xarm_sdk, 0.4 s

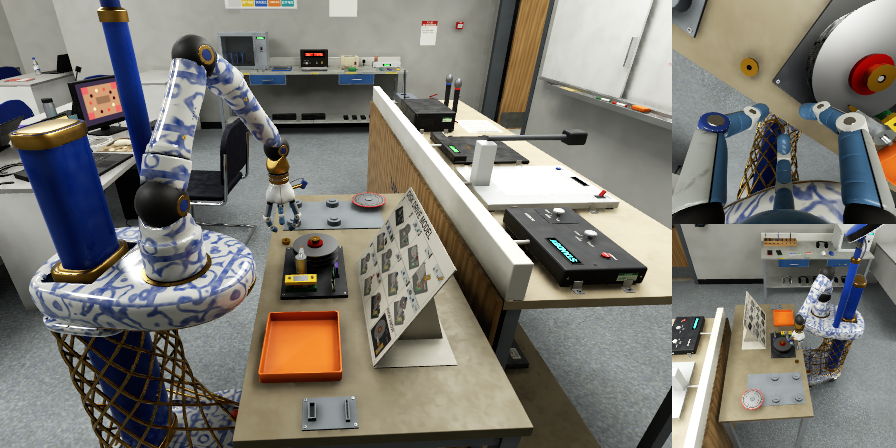R 223 345 913, 1 0 -100, 34 -94 1, 40, tips 0 -28 147, 25 14 147, -24 14 146. Base. Camera 557 -731 1512, -13 87 -47, 99 15 0
arm.set_servo_cartesian([222.6, 344.5, 913.0, 179.7, -0.3, 19.6])
arm.set_gripper_position(241)
arm.move_thumb(0.0, -28.2, 146.8)
arm.move_index(24.8, 14.0, 146.6)
arm.move_middle(-24.2, 13.8, 146.4)
base.move(0.0, 0.0, 0.0)

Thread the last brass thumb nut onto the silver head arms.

arm.set_servo_cartesian([217.8, 377.5, 900.5, 179.8, -0.4, 62.4])
arm.set_gripper_position(242)
arm.move_thumb(0.0, -28.3, 146.8)
arm.move_index(24.0, 14.0, 146.5)
arm.move_middle(-24.3, 13.8, 146.3)
base.move(-0.1, 0.0, 0.0)
